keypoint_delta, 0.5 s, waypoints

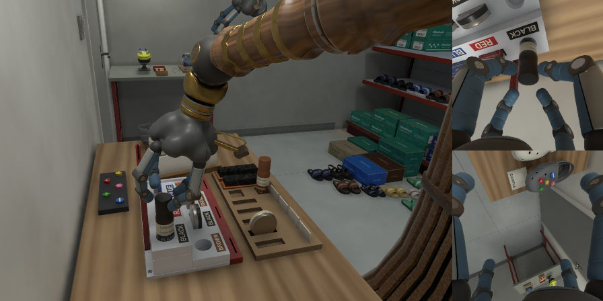R 34 118 1249, -37 91 16, -68 -39 62, 195, tips 0 -110 179, 109 0 179, 0 109 179, -109 0 179. L -114 348 573, -35 94 2, 63 25 -74, 50, tips 0 35 179, 35 0 179, 1 -35 178, -35 0 178. Camera 531, 1 40 91, 100 -3 0

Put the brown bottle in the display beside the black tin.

R500499500t500500500i500500500m500500500 L551477552492501509503493526t500500500i501500500m500498501r499499501
